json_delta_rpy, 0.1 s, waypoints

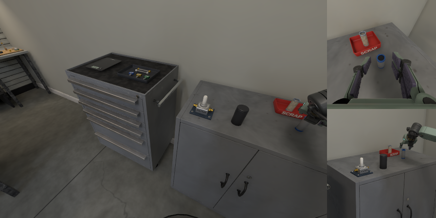R 792 -411 102, 63 -46 -62, -59 -81 0, 55. Camera 237 27 459, 73 24 -64, 31 -95 0

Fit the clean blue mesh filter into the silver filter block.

{"arm": {"position": {"x": 21.9, "y": -15.4, "z": -44.9}, "rotation": {"roll": 0.0, "pitch": -0.3, "yaw": -0.5}, "grip": 0.41}}
